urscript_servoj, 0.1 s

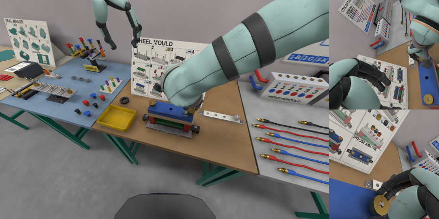R joints 146 40 -119 120 124 -90 169, 442 -93 986, 0 0 -100, 68 -73 0, 36, tips 13 15 105, 20 63 106, 5 64 105. L joints 105 61 -42 94 145 -107 31, 476 104 1203, 0 0 -100, -36 93 0, 37, tips 13 -15 104, 20 -64 106, 5 -64 105. Torso joints 189. Base. Head 1 39. Camera 179 1 1304, 64 1 -77, 1 -100 0
servoj([2.5441, 0.6928, -2.0772, 2.0985, 2.1683, -1.5701, 2.9473]) # right
rq_move(140) # right
set_thumb([0.013, 0.015, 0.105]) # right
set_index([0.020, 0.063, 0.106]) # right
set_middle([0.005, 0.064, 0.105]) # right
servoj([1.8263, 1.0660, -0.7308, 1.6342, 2.5366, -1.8664, 0.5453]) # left
rq_move(139) # left
set_thumb([0.013, -0.015, 0.104]) # left
set_index([0.020, -0.064, 0.106]) # left
set_middle([0.005, -0.064, 0.105]) # left
set_torso([0.189])
set_base([0.000, 0.000, 0.0000])
set_head([0.0103, 0.6760])

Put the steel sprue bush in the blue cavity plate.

servoj([2.5422, 0.6914, -2.0776, 2.0974, 2.1669, -1.5694, 2.9478]) # right
rq_move(141) # right
servoj([1.8410, 1.1887, -0.7249, 1.6715, 2.5581, -1.8980, 0.6578]) # left
rq_move(140) # left
set_index([0.021, -0.065, 0.105]) # left
set_middle([0.006, -0.063, 0.105]) # left
set_head([0.0122, 0.6760])
